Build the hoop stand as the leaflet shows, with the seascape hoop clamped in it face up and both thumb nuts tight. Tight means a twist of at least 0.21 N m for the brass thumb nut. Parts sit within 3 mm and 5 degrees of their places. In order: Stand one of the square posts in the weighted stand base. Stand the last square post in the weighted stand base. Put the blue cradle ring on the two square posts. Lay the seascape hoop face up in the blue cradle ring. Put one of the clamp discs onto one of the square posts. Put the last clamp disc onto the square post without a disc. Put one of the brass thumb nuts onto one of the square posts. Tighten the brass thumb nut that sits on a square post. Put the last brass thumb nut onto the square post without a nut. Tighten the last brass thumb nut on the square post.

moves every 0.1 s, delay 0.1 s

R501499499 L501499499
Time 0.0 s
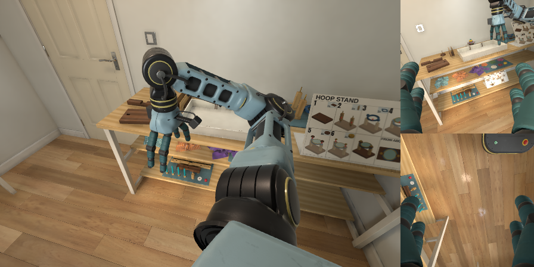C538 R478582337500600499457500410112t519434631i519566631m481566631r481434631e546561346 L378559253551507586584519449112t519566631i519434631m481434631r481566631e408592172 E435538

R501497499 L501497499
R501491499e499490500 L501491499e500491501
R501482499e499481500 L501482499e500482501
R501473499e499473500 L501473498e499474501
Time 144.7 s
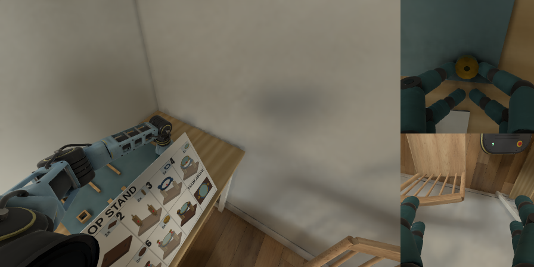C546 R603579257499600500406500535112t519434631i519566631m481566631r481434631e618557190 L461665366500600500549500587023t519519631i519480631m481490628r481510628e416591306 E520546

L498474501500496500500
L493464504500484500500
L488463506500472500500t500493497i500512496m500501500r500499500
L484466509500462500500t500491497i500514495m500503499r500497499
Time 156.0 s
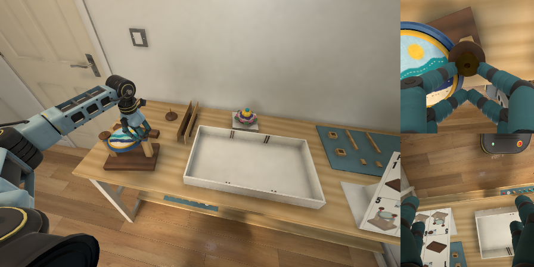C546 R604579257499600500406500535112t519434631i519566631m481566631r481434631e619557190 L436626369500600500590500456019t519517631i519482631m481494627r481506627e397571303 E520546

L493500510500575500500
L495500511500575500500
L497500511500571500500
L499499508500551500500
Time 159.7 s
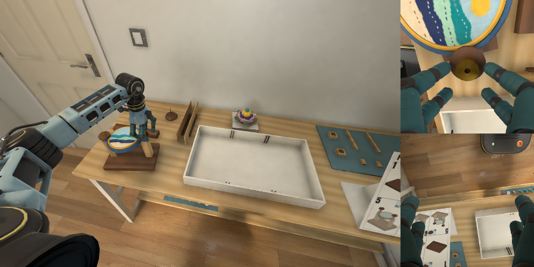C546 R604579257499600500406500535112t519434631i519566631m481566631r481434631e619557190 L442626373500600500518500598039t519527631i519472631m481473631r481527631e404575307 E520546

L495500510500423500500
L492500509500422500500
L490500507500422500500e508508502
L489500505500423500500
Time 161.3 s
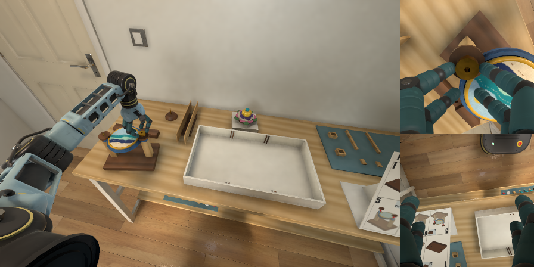C546 R604579257499600500406500535112t519434631i519566631m481566631r481434631e618557190 L434626377500600500426500432027t519522631i519479631m481483631r481517631e407580306 E520546

L512499501500576500500t500486496i500521493m500516492r500483492
L512499498501577500500r500486494
L511499496500578500500t500487496i500519493m500509496r500491496
L510499493500577499500
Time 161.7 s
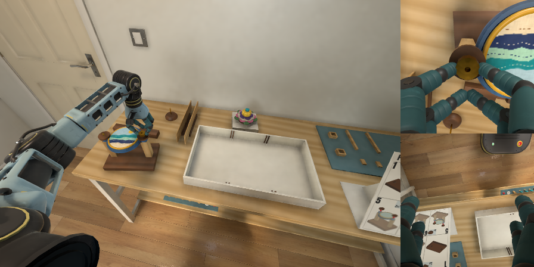C546 R604579257499600500406500535112t519434631i519566631m481566631r481434631e618557190 L438626378499600500401500515020t519519630i519482630m481494626r481506627e408578308 E520546

L509499491500577500500i500520492
L507499489500577500500
L505499488500578500500
L502499487500578500500
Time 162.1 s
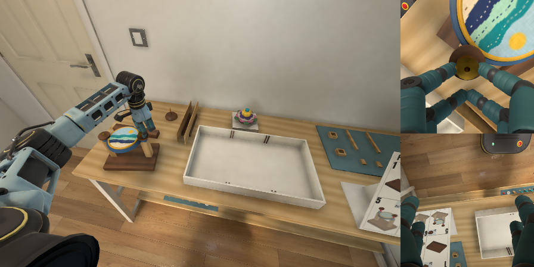C546 R603579257499600500406500535112t519434631i519566631m481566631r481434631e618557190 L441626376500600500439500579020t519518630i519482631m481494627r481506627e406577308 E520546

L500499487500578500500
L497499487499577500500
L494499488499577500500
L492499489499577500500
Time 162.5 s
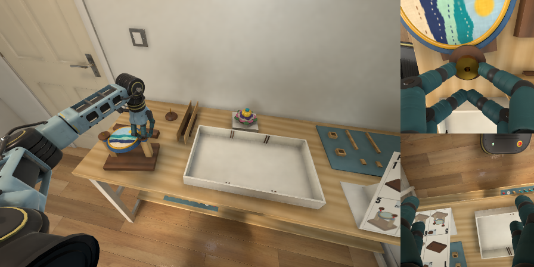C546 R604579257499600500406500535112t519434631i519566631m481566631r481434631e618557190 L442626372500600500533500594020t519518630i519482631m481494627r481506627e403575306 E520546

L490499491500577500500
L489499493500577499500
L487499496500578500500
L487499499500578500500
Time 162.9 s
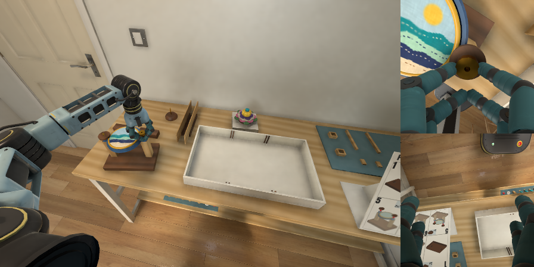C546 R604579257499600500406500535112t519434631i519566631m481566631r481434631e618557190 L439626369500600500594500535020t519518630i519482631m481494627r481506627e399572304 E520546

L487499501500578500500
L489499503500577500500
L490499506500577500500
L492498508500577500500
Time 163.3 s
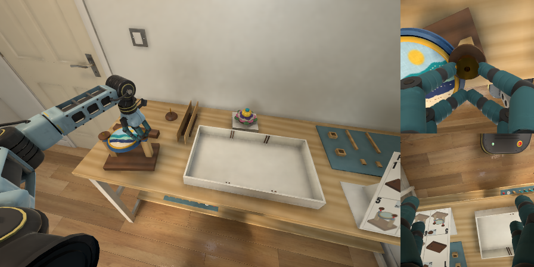C546 R604579257499600500406500535112t519434631i519566631m481566631r481434631e619557190 L435627369500600500587500450020t519518630i519482631m481494627r481506627e397571303 E520546

L494499510500578500500
L496499511500578500500
L499499509500565500500
L500498505500541500500
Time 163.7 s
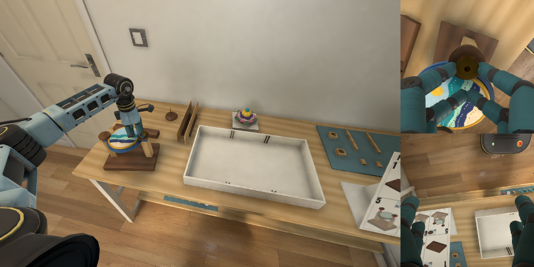C546 R604579257499600500406500535112t519434631i519566631m481566631r481434631e619557190 L433627373500600500517500402020t519518630i519482631m481494627r481506627e399570304 E520546

hold
hold
hold
hold
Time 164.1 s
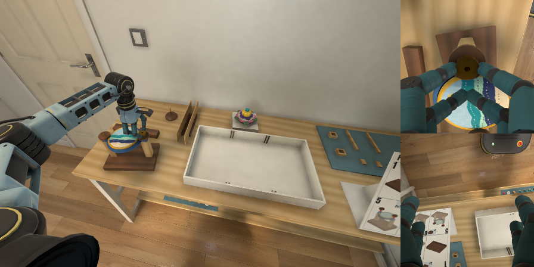C546 R604579257499600500406500535112t519434631i519566631m481566631r481434631e619557190 L433626374500600499482499402020t519518630i519482631m481494627r481506627e400570305 E520546

L500499499t500491497i500515495m500505498r500495498
Lt500497499i500505498m500502499r500498499
Lt500501500i500499500m500499500r500501500
Lt500503500i500497500m500497500r500503500
Lt500505500i500495500m500495500r500505500
Lt500509500i500491500m500486502r500514502
Lt500505500i500495500m500485503r500515503
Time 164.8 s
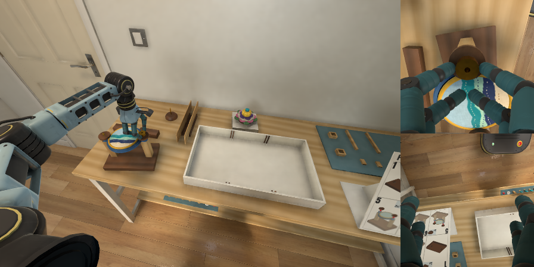C546 R604579257499600500406500535112t519434631i519566631m481566631r481434631e619557190 L433626374500600500482500402027t519522631i519478631m481491627r481509627e400570305 E520546

Lm500487503r500513503
L499499498500496500500m500492502r500508502
L499499495500476500500m500495501r500505501
L500499491500453500500
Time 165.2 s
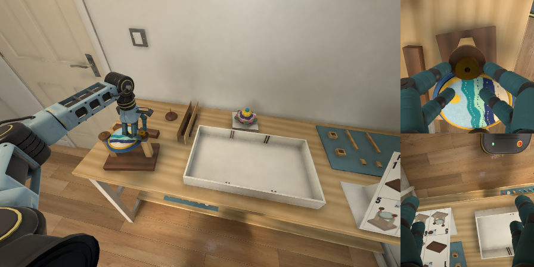C546 R604579257499600500406500535112t519434631i519566631m481566631r481434631e619557190 L433626374500600500484500401038t519527631i519473631m481475630r481525631e400570305 E520546

L502499488501435500500
L504499488500426500500
L506500488500423500500
L508500490500423500500
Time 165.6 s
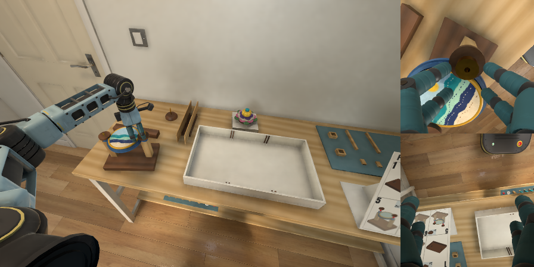C546 R604579257499600500406500535112t519434631i519566631m481566631r481434631e619557190 L434626371500600500552500415038t519527631i519473631m481474631r481526631e398570304 E520546

L510500492500423500500
L511499495500423500500
L512499497500423500500
L512500500500423500500
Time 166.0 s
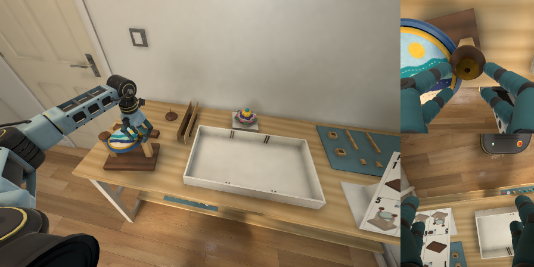C546 R604579257499600500406500535112t519434631i519566631m481566631r481434631e619557190 L437626369500600500597500475038t519527631i519473631m481474631r481526631e398571303 E520546

L511499503500423500500
L510499505500422500500
L509499507500423500500
L507500509500423500500
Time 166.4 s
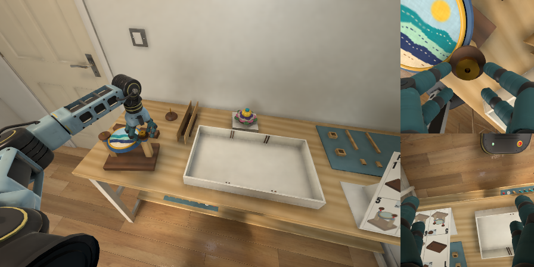C546 R604579257499600500406500535112t519434631i519566631m481566631r481434631e619557190 L440626370500600500581500558037t519527631i519473631m481474631r481526631e400573305 E520546

L505500510501423500500
L502500511501423501500
L499499511500423500500
L496499511500423500500
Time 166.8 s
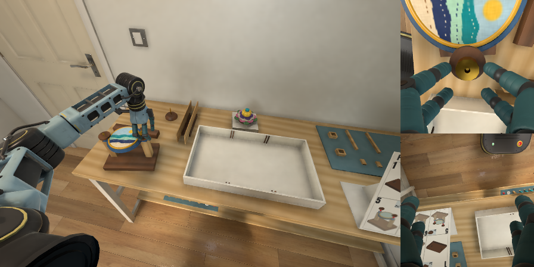C546 R604579257499600500406500535112t519434631i519566631m481566631r481434631e618557190 L442626374500600500497500600038t519527631i519473631m481474631r481526631e404575307 E520546

L494499509500423500500e511508504
L492500508500423500500
L490500506500423500500
L489500504500423500500
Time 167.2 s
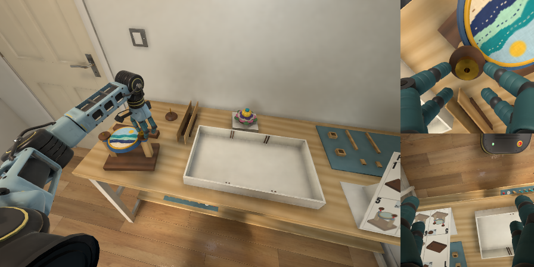C546 R604579257499600500406500535112t519434631i519566631m481566631r481434631e618557190 L441626377500600500428500570038t519527631i519473631m481474631r481526631e407578308 E520546

L488500502500423501500
L487499499500422501500
L487499496500423500500
L489500494500427500500t499495500i500506500m500505500r500495500
